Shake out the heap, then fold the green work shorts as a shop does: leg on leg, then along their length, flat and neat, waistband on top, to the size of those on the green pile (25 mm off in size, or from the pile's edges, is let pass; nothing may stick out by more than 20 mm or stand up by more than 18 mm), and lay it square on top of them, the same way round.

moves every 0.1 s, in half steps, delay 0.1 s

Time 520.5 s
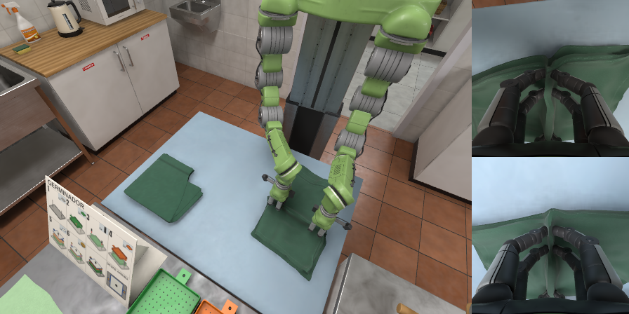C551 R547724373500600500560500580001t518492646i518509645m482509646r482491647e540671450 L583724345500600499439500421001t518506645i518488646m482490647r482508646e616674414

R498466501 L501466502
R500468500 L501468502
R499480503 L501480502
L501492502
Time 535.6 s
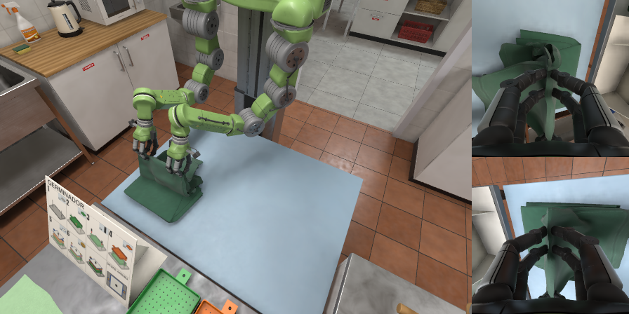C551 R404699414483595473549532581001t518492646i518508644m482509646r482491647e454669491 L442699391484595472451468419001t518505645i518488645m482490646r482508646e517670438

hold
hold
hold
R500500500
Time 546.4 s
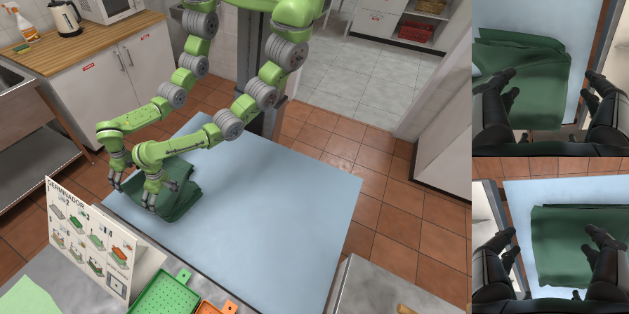C551 R390708393496600494552507585110t518437647i518563647m482563647r482437647e435653462 L430709369497600494448493415109t518563647i518437647m482437647r482563647e495653417

R507510512503498498500 L509510511504500500500
R506510513503500498500 L509510511
R506510513503500498500 L509510511503500498500
R507510512503500498500 L507510512503500498500
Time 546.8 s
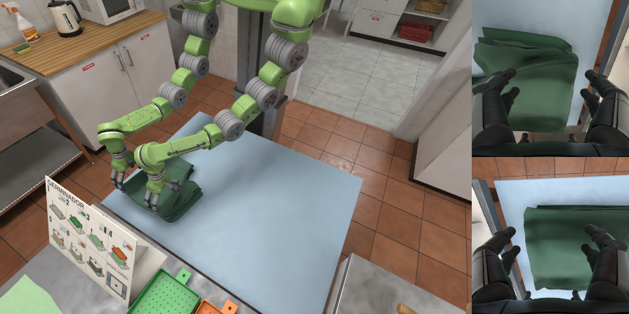C551 R391711396498600497552504586110t518437647i518563647m482563647r482437647e435653462 L431711371498600497448496415109t518563647i518437647m482437647r482563647e496654418

R507510512503500498500 L507508512503500498500
R507510512503500498500 L509510511503500498500
R506510513 L508510509
R506508513503500498500 L507510512503500498500
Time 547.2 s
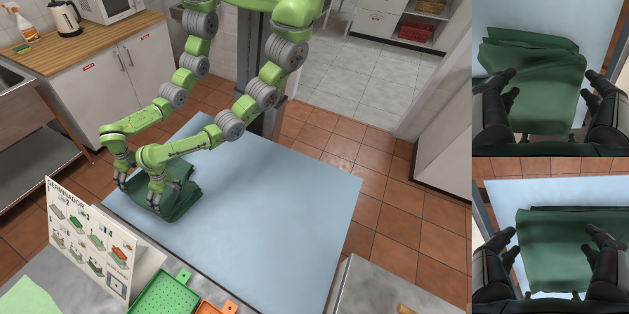C551 R392713398499600498552502586110t518437647i518563647m482563647r482437647e435654463 L432713373499600498448498414109t518563647i518437647m482437647r482563647e497655418

R506508510 L506510510
R504512507 L504510507502500499500
R502514503 L504512502
R501514502 L503514501
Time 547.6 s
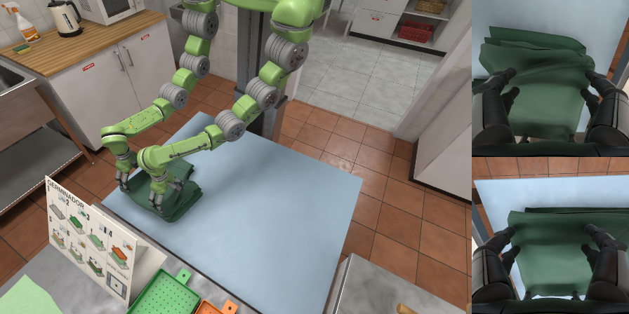C551 R393716399500600500552500586110t518437647i518563647m482563647r482437647e436655464 L433716375500600500448500414109t518563647i518437647m482437647r482563647e497656418

R503514501 L503516501
R503514501 L504514502
R503512501 L502512503
R502510503 L502512503
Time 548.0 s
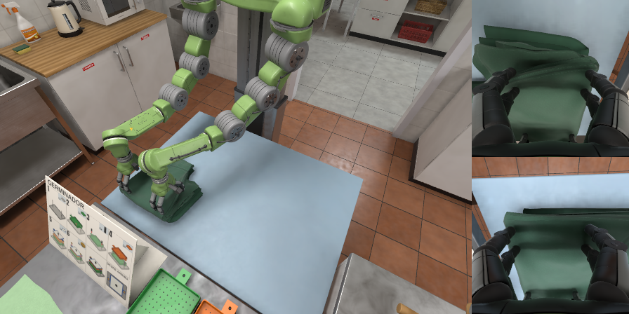C551 R393720399500600500552500586110t518437647i518563647m482563647r482437647e436656464 L433720375500600500448500414109t518563647i518437647m482437647r482563647e497656418

R502508503 L503508501
R503506501 L503506501
R503506501 L503506501
hold
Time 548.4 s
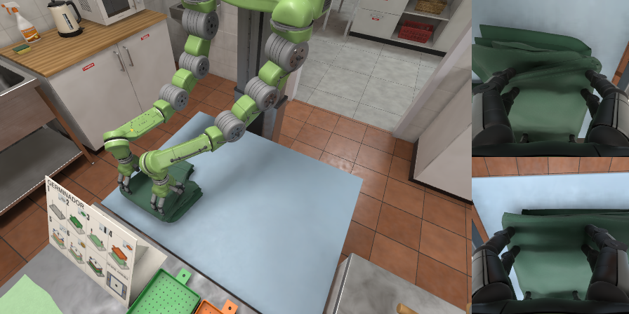C551 R393721399500600500552500586110t518437647i518563647m482563647r482437647e436656464 L433722375500600500448500415110t518563647i518437647m482437647r482563647e497657418

hold
Rt500501500
hold
hold
Lr500499500
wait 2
L503500501t501499500
R501502502 L503502501
L501504502
L502504503
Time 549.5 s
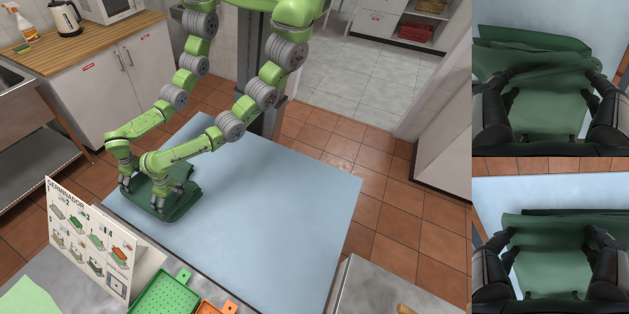C551 R393722399500600500552500586110t518437647i518563647m482563647r482437647e436656464 L433722374500600500448500415109t519563647i518437647m482437647r482563646e497657418

R505500504i500500499r500501500
Rt501501500m500500499 L505502504
R503502505 L506502506
R503500505 L506502506t499499500
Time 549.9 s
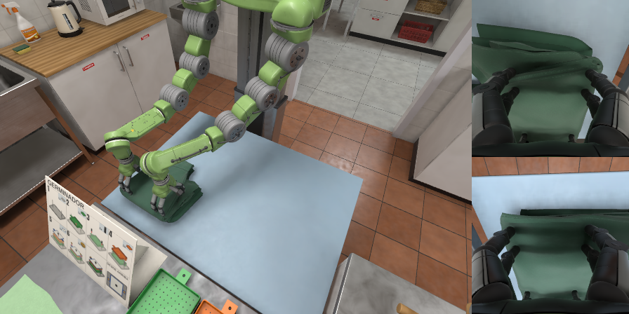C551 R393722399500600500552500586109t519437646i518562646m482562646r482437647e436657464 L433722375499600500448499414109t519563646i518437647m482437647r482564646e497657419

R504500507t500502500i500501500 L507502507m500500499
Rm500501500 Lr500497501
R503500505 L504502507
R504500507i500501500 L504502507
